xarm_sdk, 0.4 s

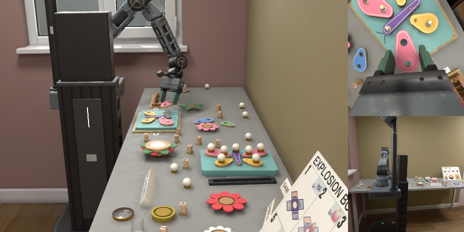R -73 -344 81, -47 24 -85, 46 89 0, 57. Base. Camera -1972 -454 612, 95 4 -30, 4 -100 -2
arm.set_servo_cartesian([-73.4, -344.1, 81.0, -179.7, -32.1, 152.2])
arm.set_gripper_position(514)
base.move(0.0, 0.0, 0.0)

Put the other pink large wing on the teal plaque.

arm.set_servo_cartesian([-79.1, -343.2, 78.9, -179.8, -32.1, 151.5])
arm.set_gripper_position(495)
